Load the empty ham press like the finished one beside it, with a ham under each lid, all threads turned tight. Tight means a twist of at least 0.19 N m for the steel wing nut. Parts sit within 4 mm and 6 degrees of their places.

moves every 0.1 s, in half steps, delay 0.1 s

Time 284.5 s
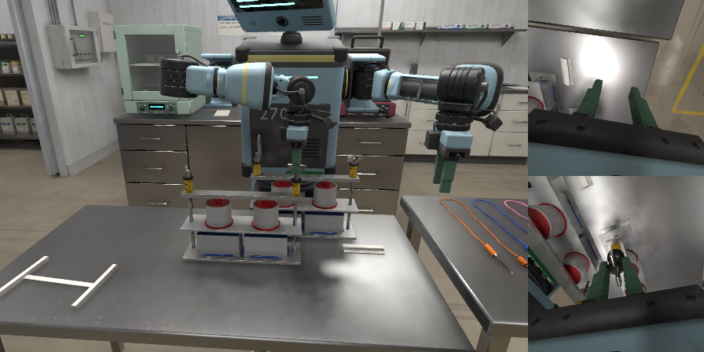C521 R519581474499600501483501401021e443520480 L596574430500600500483501401042e638532492

hold
R498500500
R498500498
R500500498
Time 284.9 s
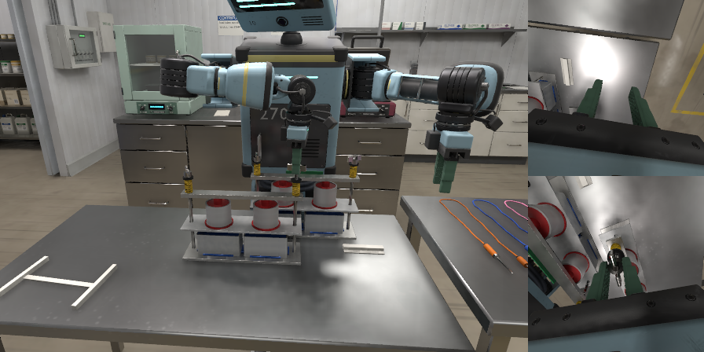C521 R519581474499600501483500401021e443520480 L596574430500600500483501401042e638532492

R502500498
hold
hold
R500500502
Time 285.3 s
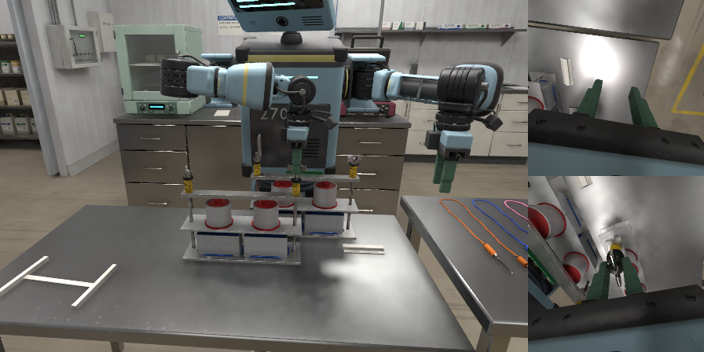C521 R519581474499600501483501401021e443520480 L596574430500600500483500401042e638532492

hold
hold
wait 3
R500504500502500500500
R500508500
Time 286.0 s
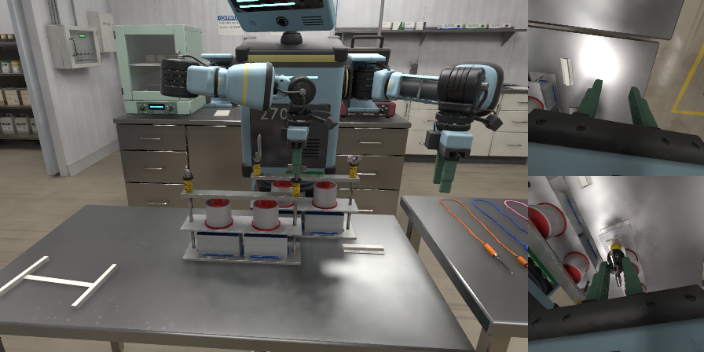C521 R519581474499600501483501401021e443520480 L596574430500600500483500401042e638532492

R500512500
R500512500
R500510502
R500510502
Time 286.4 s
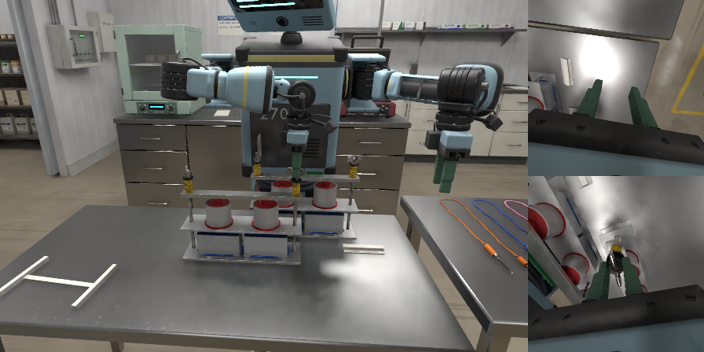C521 R519583474499600502483501401021e443521480 L596574430500600500483501401042e638532492

R500508502
R500500500
hold
hold
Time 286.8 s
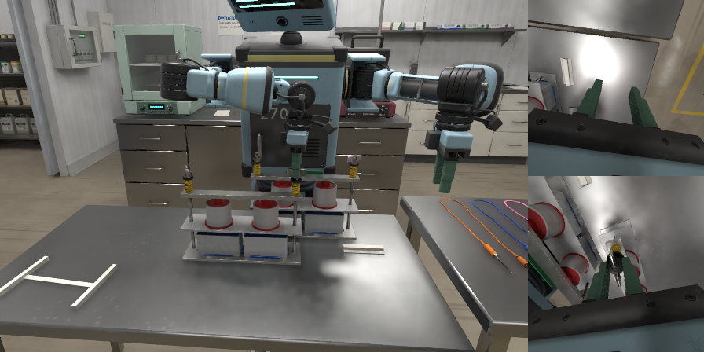C521 R519584474499600501483501402021e443522480 L596574430500600501483501401042e638532492

hold
hold
hold
R502500502500546500500
R502500502500592500500
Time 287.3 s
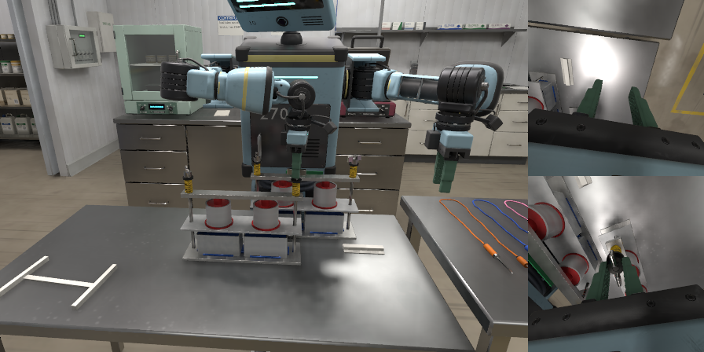C521 R519584474499600501483501401021e443522480 L596574430500600500483500401042e638532492

R502500502500610500500e500492500
R502500502500612500500
R502500502500610500500
R502500502500610500500e500490502
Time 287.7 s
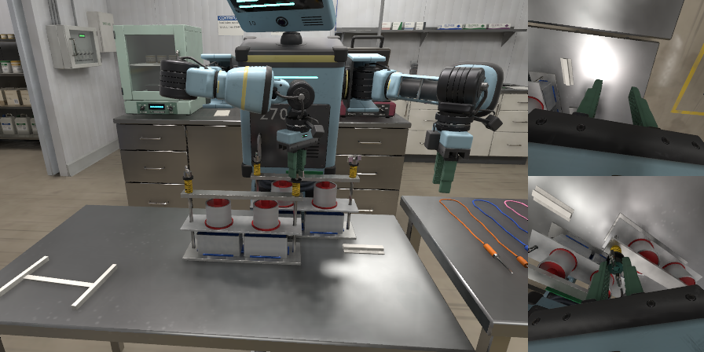C521 R519584474500600502420501441021e443521480 L596574430500600501483501401042e638532492

R502500502500612500500
R504500501500612500500
R504500501500612500500e502488502
R504500501500604500535
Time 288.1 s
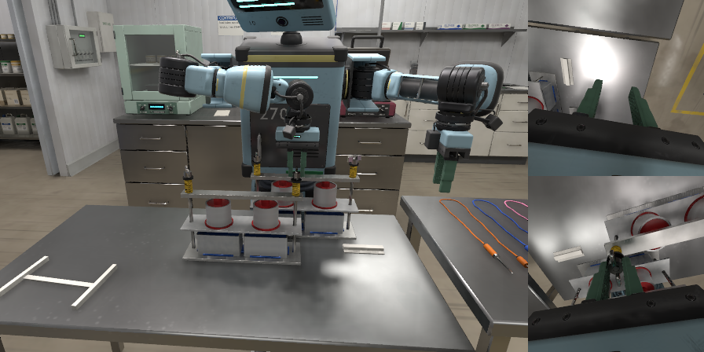C521 R519584474501600502402501520021e442519481 L596574430500600500483500401042e638532492

R502500502500564500500
R502500502500522500500
hold
hold
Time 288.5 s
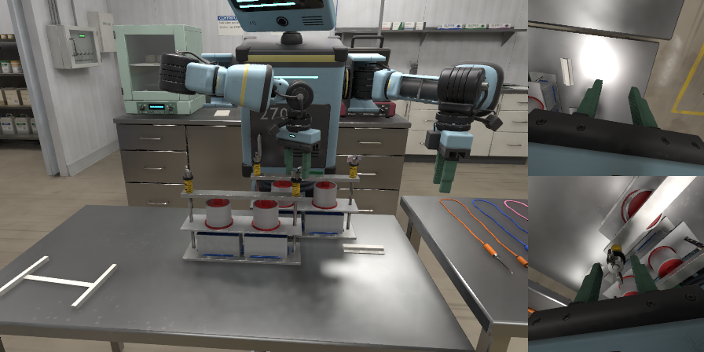C521 R520584475502600501423501564051e443517481 L596574430500600500483501401042e638532492

hold
hold
hold
R534488507498482502500
R567480508499462504500
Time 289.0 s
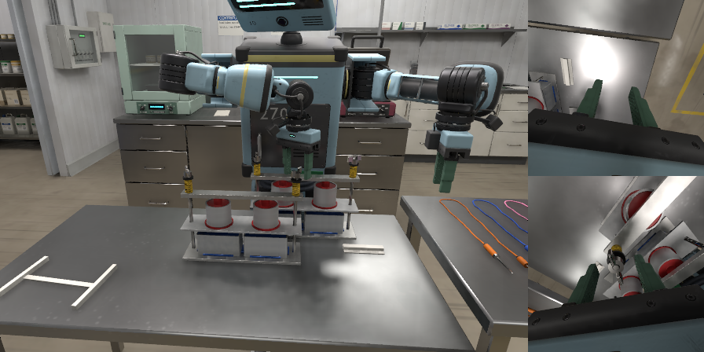C521 R520584475502600501423501564056e443517481 L596574430500600500483500401042e638532492

R569484489498454502500
R548496467500456500500
R513498456500456498500
R479502460500456500500e484502500
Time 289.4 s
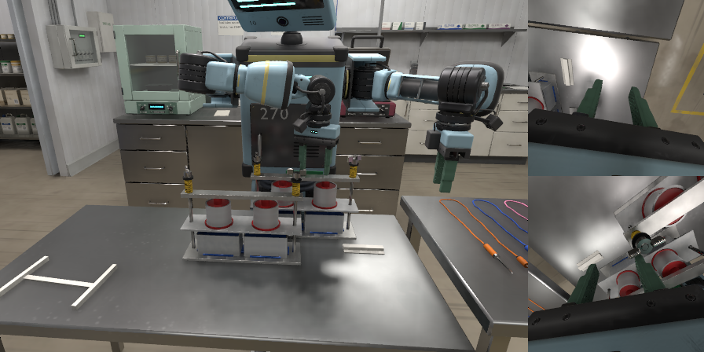C521 R532581473500600501407500538056e456518480 L596574430500600500483500401042e638532492

R451502482500456500500e455496502
R442500517500454500500
R456500551500454500500
R481502572500456500500
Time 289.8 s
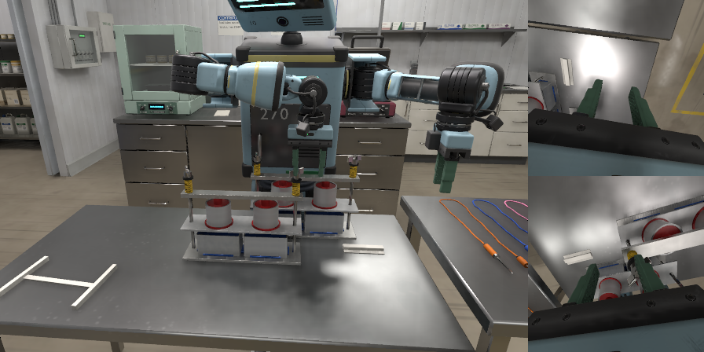C521 R525581469500600500400500505055e448518480 L596574430500600500483500401042e638532492

R519502569502456502500
R547500547502456502500
R555502510500456500500
R544502478500456500500
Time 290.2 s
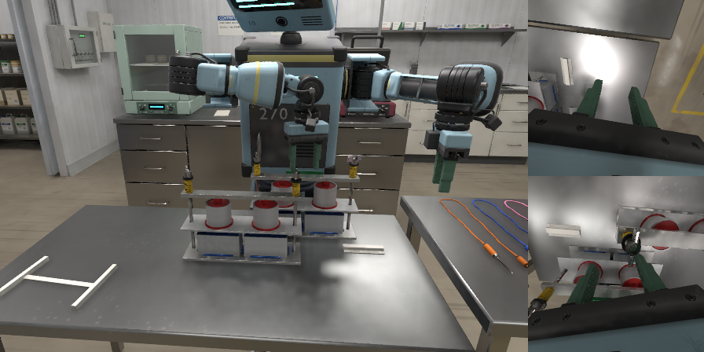C521 R526581482500600501404500471056e450518480 L596574430500600500483500401042e638532492

R511500457502456500500
R478500454502454498500e476502501
R445500475500454498500
R431500505498456500500
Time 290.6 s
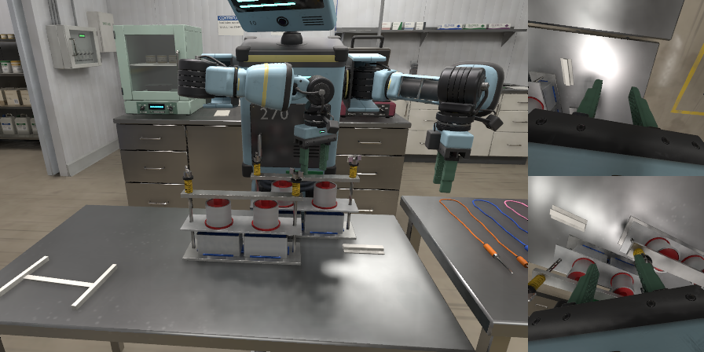C521 R530581475500600501419501441055e453520479 L596574430500600500483500401042e638532492

R441502540500456500500
R465502563500456502500
R502500563500456502500
R533500546500456500500
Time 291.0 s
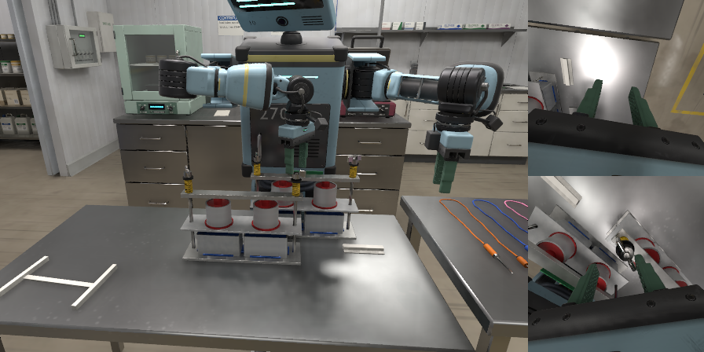C521 R519582482500600500444500417056e442520481 L596574430500600501483501401042e638532492

R546502514502454500500
R542502478502454500500
R514500454500456500500
R479500443500456500500e478500501
